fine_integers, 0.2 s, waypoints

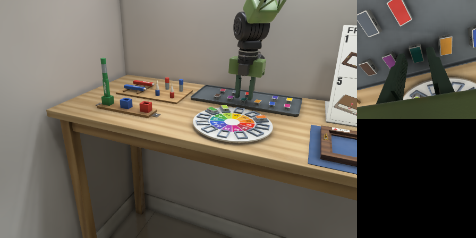R 992 15 19, 0 0 -100, -66 -75 0, 34. Base. Camera 136 429 361, 89 -19 -41, -21 -98 0
99153,1517,1867,-29335,11157,43,3398,0,0,0

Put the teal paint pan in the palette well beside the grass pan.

99112,1500,790,-29334,11155,35,3398,4,-2,-4
